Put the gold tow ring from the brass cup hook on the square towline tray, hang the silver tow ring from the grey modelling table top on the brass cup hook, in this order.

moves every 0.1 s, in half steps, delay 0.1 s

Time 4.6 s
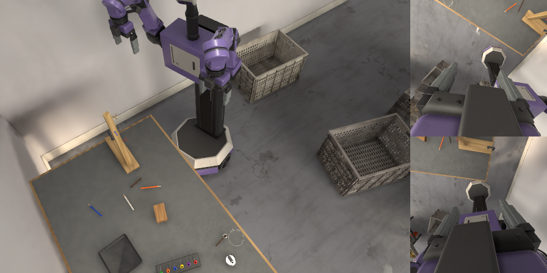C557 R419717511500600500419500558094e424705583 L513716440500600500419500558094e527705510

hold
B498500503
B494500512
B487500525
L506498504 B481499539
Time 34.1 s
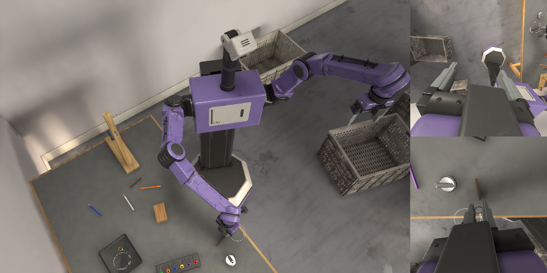C557 R526846348494599491428501570019e470760401 L643716410500600500401500483094e603705470

R497430499493490509500
R499452498496492506500
R499474498
hold
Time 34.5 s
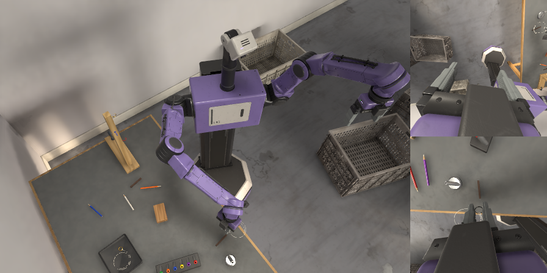C557 R526835348490599487424501565019e469752403 L643716411500600500401500483094e603705470

hold
hold
hold
B497500497
B489500488
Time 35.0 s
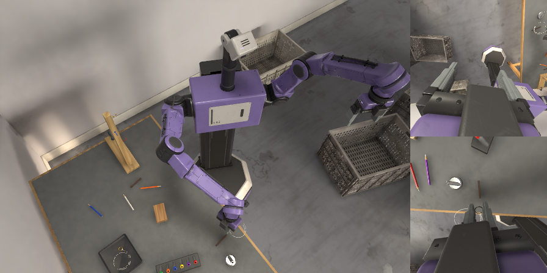C557 R526834347490599487424500565019e469752403 L643716410500600500401500483094e603705470

B477501475
R496496506 L494496507 B464501461
R493494509 B453502449
R493494509 B444503440
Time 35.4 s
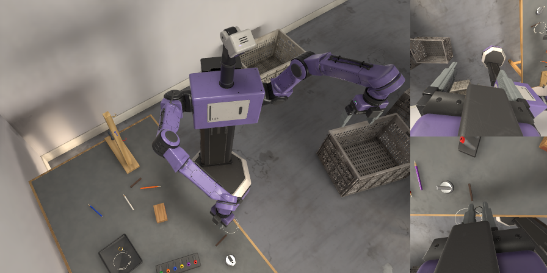C557 R515835355489599488428500569019e462752415 L637717410500600500401500489094e600705473

L496496506 B437504432
B433504429
R501498502 B431505428
R501498502 B432505428
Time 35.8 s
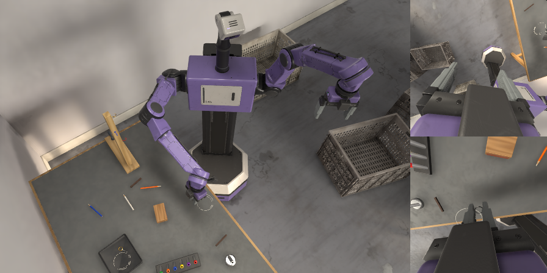C557 R486835385487599490442500581019e445752453 L615716417500600500400500508094e592705485

B436504433
B443503440
B451503449
R504502494 B460502458
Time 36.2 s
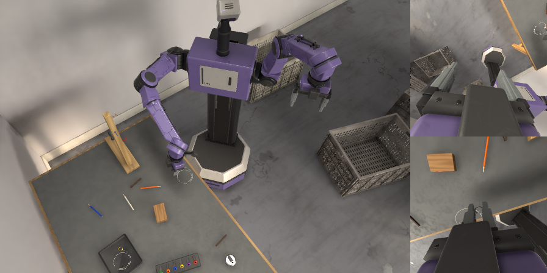C557 R462834423485599492459501591019e435752496 L595715429500600499404500527094e585705499

L503504492 B472501472
B486501486
R503502492 L504504494
hold
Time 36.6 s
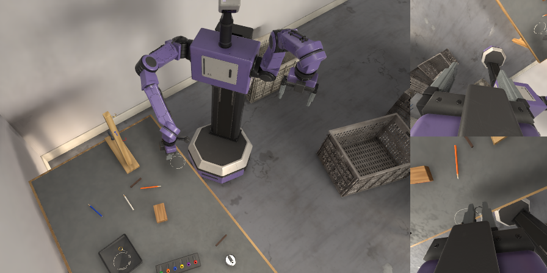C557 R455834441485599494467501594019e434751517 L588715435500600499407500535094e584705506

hold
hold
hold
hold
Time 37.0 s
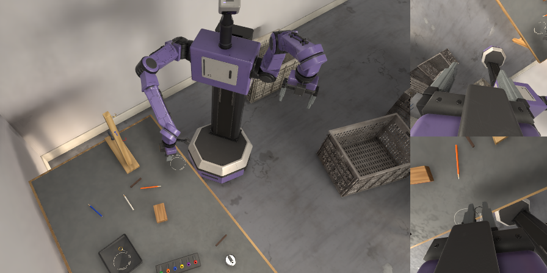C557 R455835439485599494467500594019e434752516 L588716434500600500407500536094e584705506

hold
hold
hold
hold
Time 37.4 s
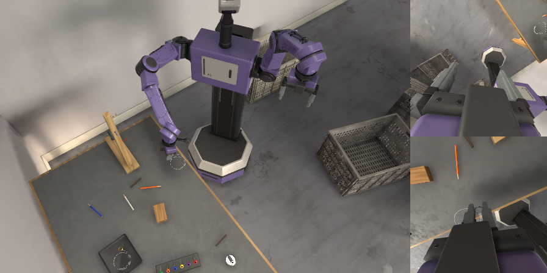C557 R455834440485599494467500595019e434752517 L588716435500600500407500536094e584705506

hold
R495490504
R490480507499496503500
R477460512499494507500
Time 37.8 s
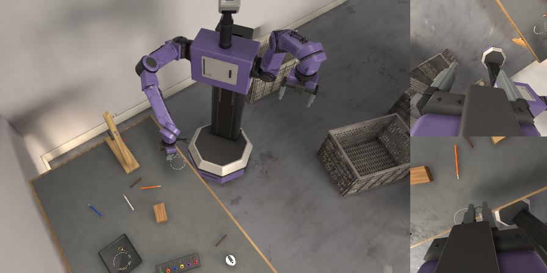C557 R455834440485599494467500595019e434752517 L588716434500600500407500536094e584705506

R466438521498490510500
R452412529497486512500e468448547
R443392535496484515500e463442560
R437382540496482517500e461440567
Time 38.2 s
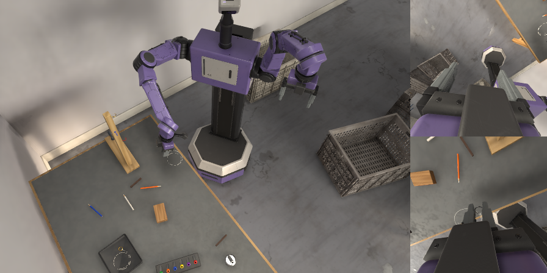C557 R450826443481598492463500593019e431746521 L588716434500600500407500536094e584705506

R433376542497482519500e464442572
R433374542497480519500e467444575
R432374540495480519500e470450576
R433372542495480519500e471456575
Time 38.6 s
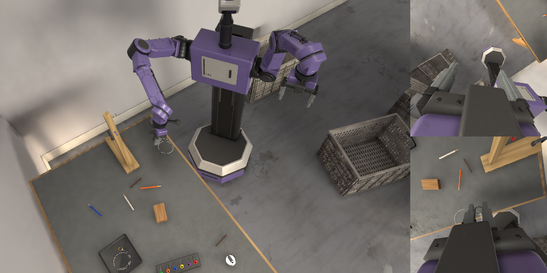C557 R440808449473595487454499589019e425737532 L588716434500600500407500536094e584705506

R433372542495480519500e474462576
R431372543497482519500e475468574
R430372541497482519500e479474572
R432374540497482519500e482478569
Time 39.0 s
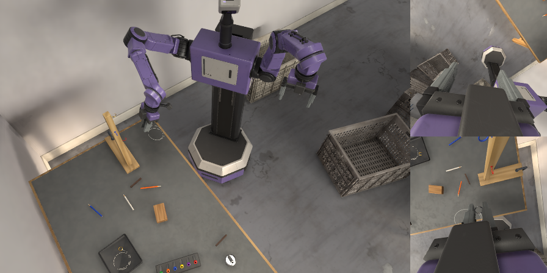C557 R430788455466592481445497583019e420730544 L588716434500600500407500536094e584705506

R433378537495480519500e484484564
R436388529495480519500e484490555
R436402519495480519500
R437424501495482519500
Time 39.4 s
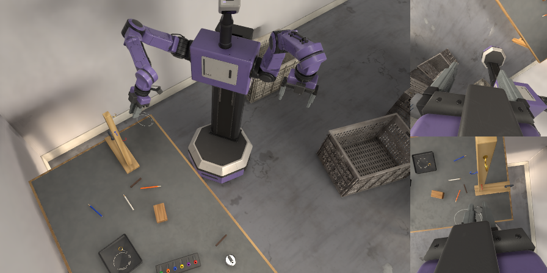C557 R420769461459588475437493577019e417728555 L588716434500600500407500536094e584705506

R440444487497482519500
R446464475496484517500
R456478473497486514500
R466486477497488512500
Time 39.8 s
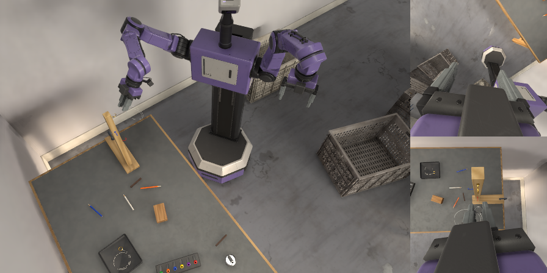C557 R410758460454583468430488571019e416728557 L588716434500600500407500536094e584705506

R478492483
R487494490498496505500
R494498496499498503500
hold
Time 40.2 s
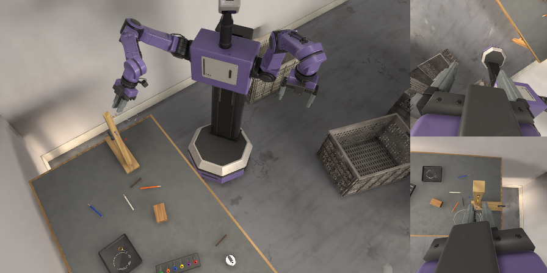C557 R406757457451580465427485567019e415729557 L588716434500600500407500536094e584705506

hold
hold
R497504499501500502500
R494508496502502504500
R492514491502504506500
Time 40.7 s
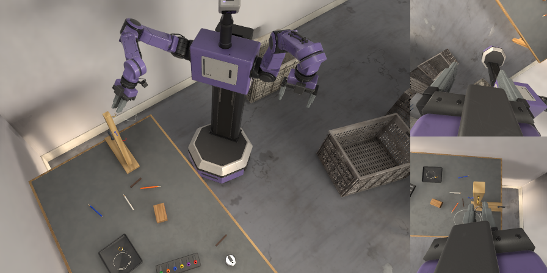C557 R406757457451580465427485567019e415729557 L588716434500600500407500536094e584705506

R488520488502504506500
R487522486e499510483
R486522488501502502500e496512486
R488518492e495512489
